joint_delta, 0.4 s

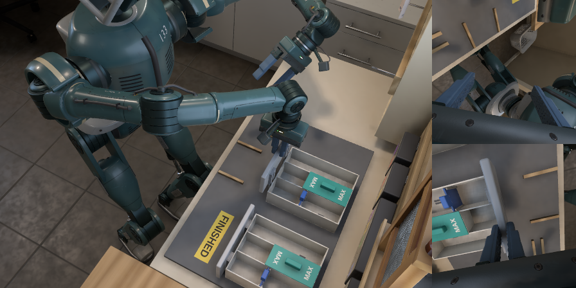R joints 109 -14 -114 59 -59 77 -38, 470 124 140, -1 -1 -100, -97 -24 1, 11. L joints 83 79 -75 113 -40 84 15, 335 230 225, -25 -72 -65, -22 -61 76, 92. Torso joints 367. Base. Camera 810 -496 1108, -40 44 -81, 73 68 0

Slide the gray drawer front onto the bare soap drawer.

R489496493499493491505489 B500500500
